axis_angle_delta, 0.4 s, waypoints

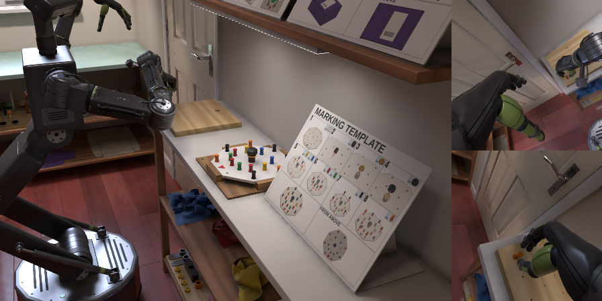R 444 54 65, 7 5 -100, 75 66 8, 22, tips 15 28 125, 24 65 125, 6 66 126, -10 40 66, -21 39 59. L 288 177 343, 0 0 -100, -100 0 0, 96, tips 15 12 123, 21 -106 124, 4 -106 125, -13 -107 122, -28 -104 102. Base. Camera -25 -1737 685, 35 84 -42, 92 -38 0

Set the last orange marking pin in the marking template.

right position: 0.0 0.2 -2.2; rotation: -0.69 0.72 0.08 0.1; gripper: 0.4; thumb: 0.0 0.9 0.0; index: 0.0 -1.0 0.1; middle: 0.0 -1.1 0.0; ring: 0.0 0.0 0.0; little: 0.0 0.0 0.0
left position: 0.0 0.0 0.0
base: 0.0 0.0 0.0
